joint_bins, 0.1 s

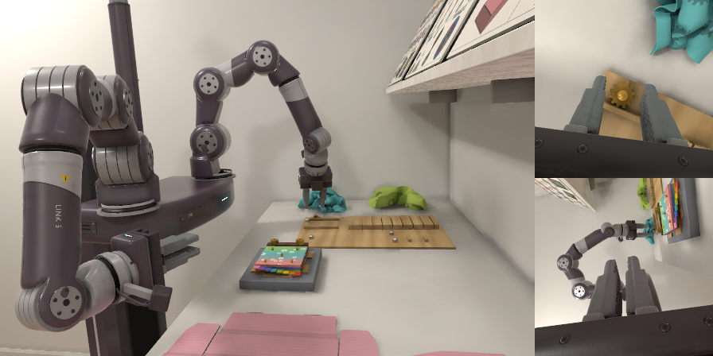R joints 64 46 31 84 -138 -106 -77, 291 -334 147, 26 97 2, 0 2 -100, 12. L joints 16 7 49 102 -46 36 -42, 313 360 57, -18 39 -91, 91 40 -1, 40. Torso joints 652. Base. Camera 658 -898 356, -36 92 -16, 93 36 -6

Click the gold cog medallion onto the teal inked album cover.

128 128 128 128 128 128 128 31 128 128 129 128 127 128 130 109 128 128 128 128
